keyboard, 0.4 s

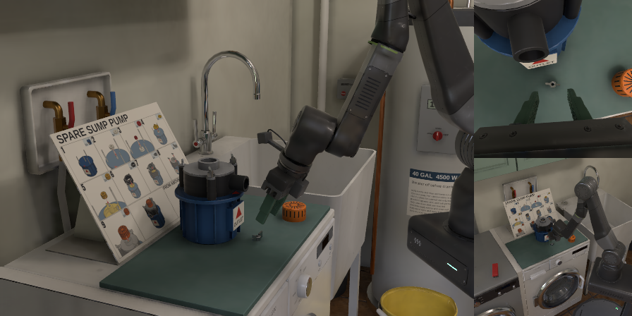R 66 449 1175, -37 90 23, 52 0 85, 47. Camera 530, 0 27 96, 100 1 0

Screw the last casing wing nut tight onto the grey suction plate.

> a13 f30 w8
